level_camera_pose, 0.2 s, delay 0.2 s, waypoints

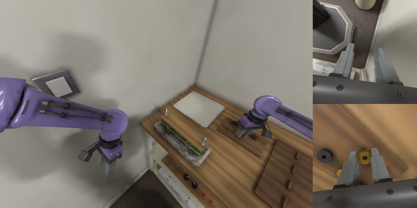R 446 541 350, 0 100 0, -100 0 -8, 25. L -193 484 172, -27 91 -30, -74 0 67, 39. Base. Head -3 43. Camera 1446, 0 68 73, 100 0 0
R612635337500600500400500492025 L452621293473591470426500567039 B500500500 E500500

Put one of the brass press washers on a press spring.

R586622344500600500400500491020 B500500499
